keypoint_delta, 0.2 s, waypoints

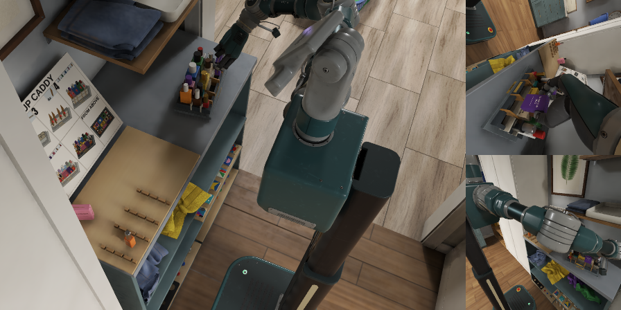R 31 1196 1139, -55 83 11, -21 -2 -98, 37, tips 14 20 124, 23 72 126, 6 72 125, -10 43 56, -22 42 51. Base. Camera 1321, 5 84 54, 100 -6 0

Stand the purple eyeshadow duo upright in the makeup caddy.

R496510510497498487503500515t502514497i499492499m499493498r500499500l501499501 B500500500
